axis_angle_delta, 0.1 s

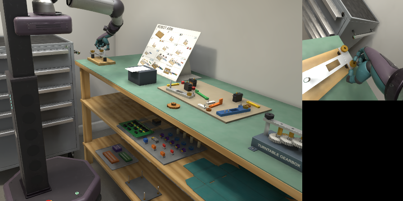R 497 366 915, -1 1 -100, -51 86 1, 19, tips 17 21 106, 17 67 106, 7 44 74, -10 40 66, -21 39 60. Base. Camera -312 -1438 1301, 53 77 -36, 83 -55 4

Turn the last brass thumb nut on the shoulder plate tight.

position: 0.0 0.8 0.4; rotation: -0.63 -0.75 -0.21 0.3; gripper: 2.4; thumb: 0.0 -0.1 0.0; index: -0.2 0.9 0.4; middle: 0.0 0.0 0.0; ring: 0.0 0.0 0.0; little: 0.0 0.0 0.0
base: 0.0 0.0 0.0
